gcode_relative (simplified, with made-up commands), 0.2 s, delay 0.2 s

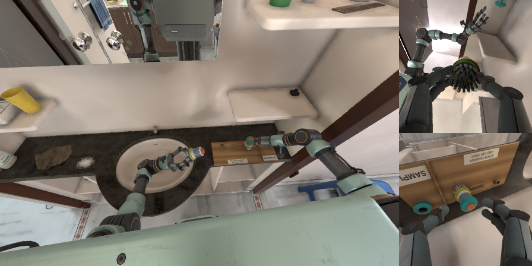R 473 -410 939, 44 31 -85, 10 92 38, 62, tips 0 -40 146, 12 39 146, -12 39 147. L 422 0 1010, 0 -92 38, 98 -8 -18, 39, tips 0 28 145, 12 -28 146, -12 -28 146. Base. Camera 124 -12 1604, 57 -8 -82, -14 -99 0

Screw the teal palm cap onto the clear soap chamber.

T1 G91 G1 X7.8 Y-35.6 Z-15.7 A-5.8 B1.9 C-3.7 S61.9
T2 G91 G1 X0.0 Y0.0 Z0.0 A0.0 B0.0 C0.0 S23.6
